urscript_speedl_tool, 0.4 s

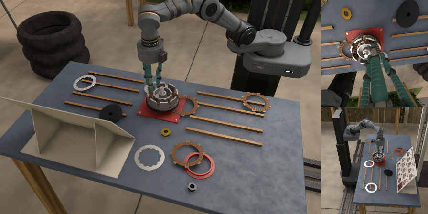R -50 752 894, 0 100 -1, -94 0 -34, 36. Base. Camera 893, -1 70 71, 100 2 0

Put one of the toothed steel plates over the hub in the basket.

speedl(in_tool([-0.061, -0.059, -0.003, 0.01, 0.05, 0.72]), a=5)
rq_move(172)
set_base([0.000, 0.000, 0.000])
